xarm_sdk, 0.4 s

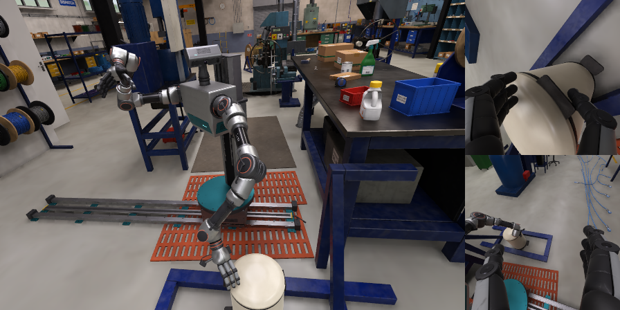R 507 -17 1115, 35 75 -56, 89 -45 -4, 126, tips 0 -75 145, 23 74 147, 0 74 147, -23 74 147. L 421 648 365, 10 61 -79, -6 -79 -61, 85, tips 0 52 145, 23 -50 146, 0 -50 147, -23 -50 146. Base. Camera 702 1188 1327, -49 -73 -49, -80 59 -8
right.set_servo_cartesian([507.0, -17.4, 1115.1, -176.1, -56.0, 60.3])
right.set_gripper_position(850)
right.move_thumb(0.0, -75.3, 145.1)
right.move_index(23.0, 73.6, 146.7)
right.move_middle(0.0, 73.6, 146.7)
right.move_ring(-23.0, 73.6, 146.7)
left.set_servo_cartesian([420.6, 648.4, 365.2, -142.0, -2.6, -6.3])
left.set_gripper_position(570)
left.move_thumb(0.0, 52.2, 144.8)
left.move_index(23.0, -49.8, 146.3)
left.move_middle(0.0, -50.0, 146.9)
left.move_ring(-23.0, -49.7, 146.3)
base.move(0.0, 0.0, 0.0)

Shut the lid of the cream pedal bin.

right.set_servo_cartesian([506.8, -17.6, 1115.2, -176.1, -56.0, 60.3])
left.set_servo_cartesian([415.8, 591.9, 404.3, -142.6, -2.8, -5.0])
left.set_gripper_position(566)
left.move_thumb(0.0, 51.2, 144.7)
left.move_index(23.0, -50.0, 146.3)
left.move_middle(0.0, -49.8, 146.9)
left.move_ring(-23.0, -49.2, 146.3)
